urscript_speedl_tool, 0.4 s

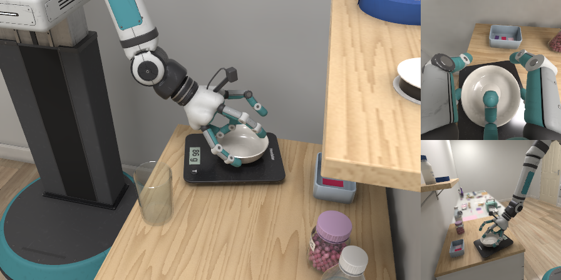R 68 542 705, 77 63 -12, -59 63 -51, 88, tips 0 -65 147, 63 -20 147, 42 56 149, 12 -17 93, -66 -22 149. Camera 614, -1 62 79, 100 1 0

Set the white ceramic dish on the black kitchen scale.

speedl(in_tool([0.000, 0.000, 0.000, 0.00, 0.00, 0.00]), a=5)
rq_move(101)
set_thumb([0.000, 0.000, 0.000])
set_index([0.000, 0.000, 0.000])
set_middle([0.012, 0.023, -0.002])
set_ring([0.000, 0.000, 0.000])
set_little([-0.026, -0.006, -0.002])
